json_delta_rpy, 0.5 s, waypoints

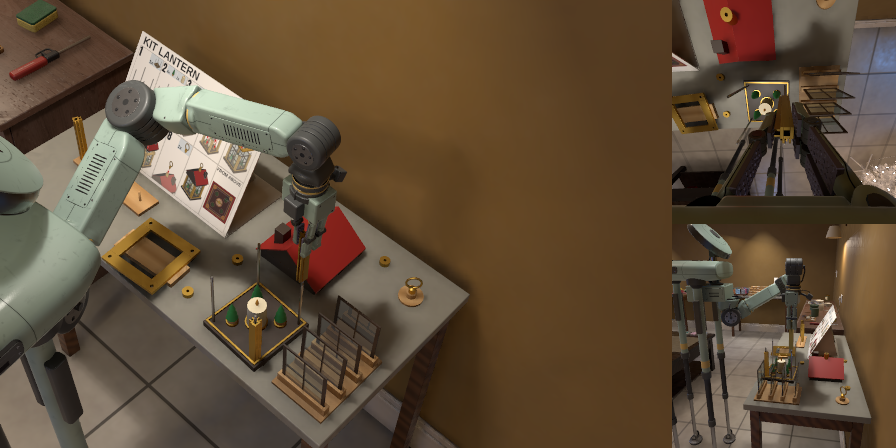R 575 -303 287, -1 0 -100, -19 -98 0, 19. Base. Camera -303 -812 1504, 59 30 -75, 54 -84 8

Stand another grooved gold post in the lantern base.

{"arm": {"position": {"x": 0.8, "y": 0.2, "z": -12.3}, "grip": 0.08}}
